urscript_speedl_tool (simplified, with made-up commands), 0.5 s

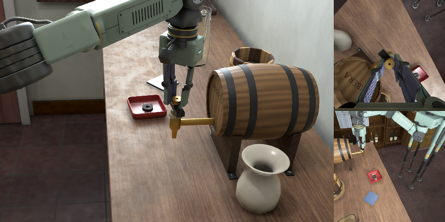R 51 461 818, 0 100 0, -89 0 46, 23. Camera 637, 3 52 85, 100 -6 0

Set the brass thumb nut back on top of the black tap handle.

speedl(in_tool([0.002, 0.001, -0.001, 0.00, 0.00, -1.01]), a=5)
rq_move(177)
